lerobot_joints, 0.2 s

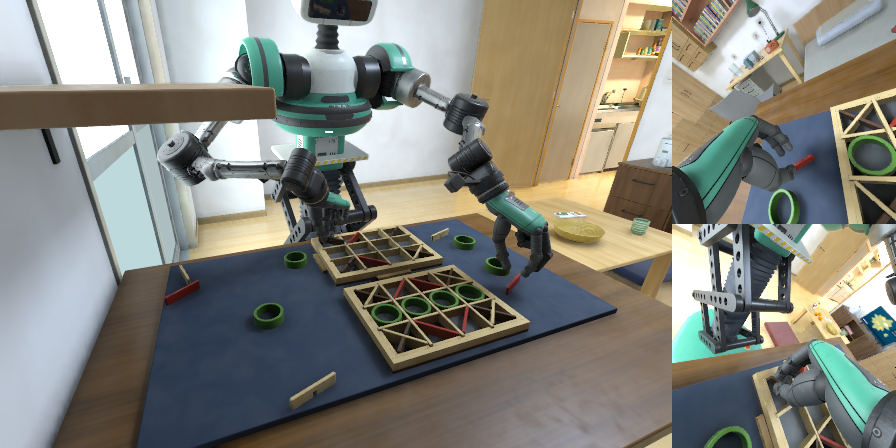R joints 38 47 -41 102 96 -94 -86, 373 -156 47, -5 7 -100, -59 80 8, 0, tips 16 39 125, 23 54 126, 7 54 125, -10 43 56, -22 42 51. L joints 78 20 -83 67 29 -69 79, 681 98 62, 11 4 -99, -93 -34 -12, 20, tips 15 -30 124, 24 -64 126, 7 -64 126, -10 -40 66, -22 -39 59. Torso joints 232. Base. Camera 1019 -441 384, -83 40 -40, 44 90 -1
{"right_j1.pos": 38.4, "right_j2.pos": 46.7, "right_j3.pos": -40.6, "right_j4.pos": 102.5, "right_j5.pos": 95.9, "right_j6.pos": -94.2, "right_j7.pos": -85.8, "right_grip.pos": 0, "right_thumb_x.pos": 16.1, "right_thumb_y.pos": 39.4, "right_thumb_z.pos": 124.6, "right_index_x.pos": 23.1, "right_index_y.pos": 53.8, "right_index_z.pos": 125.7, "right_middle_x.pos": 6.5, "right_middle_y.pos": 54.3, "right_middle_z.pos": 124.9, "right_ring_x.pos": -10.3, "right_ring_y.pos": 43.0, "right_ring_z.pos": 56.2, "right_little_x.pos": -22.0, "right_little_y.pos": 41.8, "right_little_z.pos": 50.9, "left_j1.pos": 77.6, "left_j2.pos": 19.6, "left_j3.pos": -82.9, "left_j4.pos": 67.4, "left_j5.pos": 29.1, "left_j6.pos": -69.2, "left_j7.pos": 78.7, "left_grip.pos": 20, "left_thumb_x.pos": 14.9, "left_thumb_y.pos": -29.9, "left_thumb_z.pos": 124.3, "left_index_x.pos": 24.3, "left_index_y.pos": -64.4, "left_index_z.pos": 125.8, "left_middle_x.pos": 6.6, "left_middle_y.pos": -64.4, "left_middle_z.pos": 125.8, "left_ring_x.pos": -10.0, "left_ring_y.pos": -40.0, "left_ring_z.pos": 66.0, "left_little_x.pos": -21.7, "left_little_y.pos": -38.9, "left_little_z.pos": 59.4, "t1.pos": 232.1, "forward.pos": 0.0, "left.pos": 0.0, "turn_left.pos": 0.0}

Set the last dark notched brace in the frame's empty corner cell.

{"right_j1.pos": 38.2, "right_j2.pos": 46.5, "right_j3.pos": -40.9, "right_j4.pos": 101.9, "right_j5.pos": 95.5, "right_j6.pos": -93.9, "right_j7.pos": -86.3, "right_grip.pos": 0, "right_thumb_x.pos": 19.7, "right_thumb_y.pos": 58.3, "right_thumb_z.pos": 117.5, "right_index_x.pos": 21.7, "right_index_y.pos": 42.8, "right_index_z.pos": 121.8, "right_middle_x.pos": 5.8, "right_middle_y.pos": 47.2, "right_middle_z.pos": 121.6, "right_ring_x.pos": -10.7, "right_ring_y.pos": 42.5, "right_ring_z.pos": 55.8, "right_little_x.pos": -21.6, "right_little_y.pos": 41.8, "right_little_z.pos": 50.8, "left_j1.pos": 77.5, "left_j2.pos": 19.5, "left_j3.pos": -82.9, "left_j4.pos": 67.3, "left_j5.pos": 29.1, "left_j6.pos": -69.1, "left_j7.pos": 78.7, "left_grip.pos": 20, "left_thumb_x.pos": 14.9, "left_thumb_y.pos": -29.4, "left_thumb_z.pos": 124.3, "left_index_x.pos": 24.3, "left_index_y.pos": -64.5, "left_index_z.pos": 125.8, "left_middle_x.pos": 6.6, "left_middle_y.pos": -64.9, "left_middle_z.pos": 125.8, "left_ring_x.pos": -10.0, "left_ring_y.pos": -40.0, "left_ring_z.pos": 66.2, "left_little_x.pos": -21.5, "left_little_y.pos": -38.9, "left_little_z.pos": 59.4, "t1.pos": 232.1, "forward.pos": -0.1, "left.pos": -0.1, "turn_left.pos": 0.0}
